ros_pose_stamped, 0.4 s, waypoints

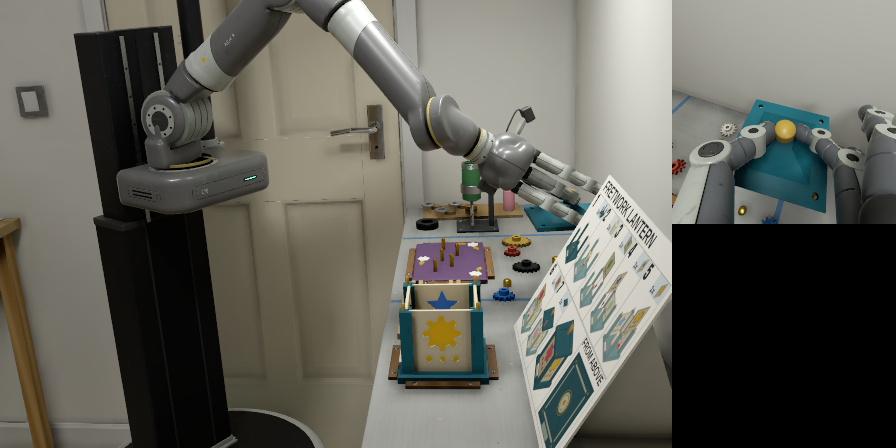R 800 290 195, 54 65 -54, 78 -63 2, 19, tips 0 -21 175, 30 97 176, 0 21 177, -30 95 176. Base. Camera 1419 -973 568, -66 70 -28, 74 67 -7
pose: {position: {x: 0.7996, y: 0.2898, z: 0.1949}, orientation: {x: -0.790, y: -0.384, z: -0.436, w: 0.197}}
gripper: {position: 0.0188}
thumb: {thumb_x: 0.0000, thumb_y: -0.0211, thumb_z: 0.1750}
index: {index_x: 0.0303, index_y: 0.0970, index_z: 0.1758}
middle: {middle_x: 0.0000, middle_y: 0.0210, middle_z: 0.1774}
ring: {ring_x: -0.0303, ring_y: 0.0949, ring_z: 0.1760}
base: {forward: 0.0000, left: 0.0000, turn_left: 0.000}

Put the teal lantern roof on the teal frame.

pose: {position: {x: 0.7989, y: 0.2813, z: 0.2899}, orientation: {x: -0.793, y: -0.379, z: -0.438, w: 0.191}}
gripper: {position: 0.0043}
thumb: {thumb_x: 0.0000, thumb_y: 0.0003, thumb_z: 0.1654}
index: {index_x: 0.0303, index_y: 0.0965, index_z: 0.1760}
middle: {middle_x: 0.0000, middle_y: -0.0121, middle_z: 0.1614}
ring: {ring_x: -0.0303, ring_y: 0.0943, ring_z: 0.1762}
base: {forward: 0.0001, left: 0.0000, turn_left: 0.000}
